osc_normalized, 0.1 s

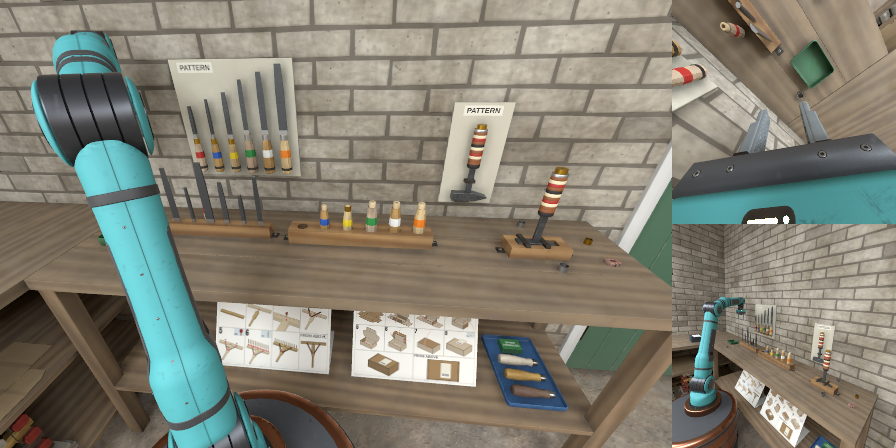R 750 176 303, 0 -1 -100, -62 79 -1, 42. Camera -296 -140 507, 83 -26 -49, -31 -95 -1

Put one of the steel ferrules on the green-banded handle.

[0.055, 0.113, -0.084, 0.000, 0.000, 0.000, 0.23]
